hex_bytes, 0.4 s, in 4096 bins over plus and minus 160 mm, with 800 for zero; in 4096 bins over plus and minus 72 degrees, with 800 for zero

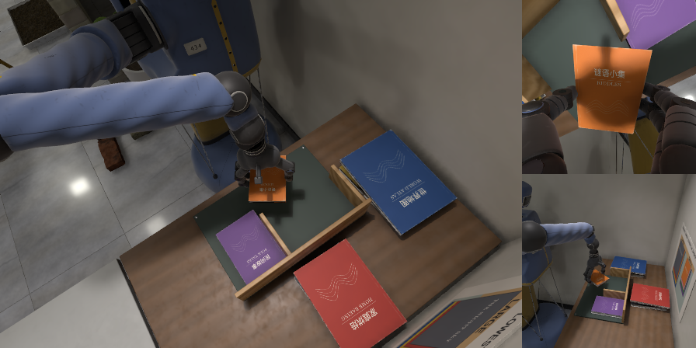R -72 861 399, 8 100 -1, -100 8 3, 101, tips 0 -63 177, 15 60 178, -15 60 178. Base. Camera 992, -9 90 43, 99 10 0

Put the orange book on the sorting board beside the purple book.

9C0D5F7E27FC7E55FE6E8800800800800800800800800800800800800
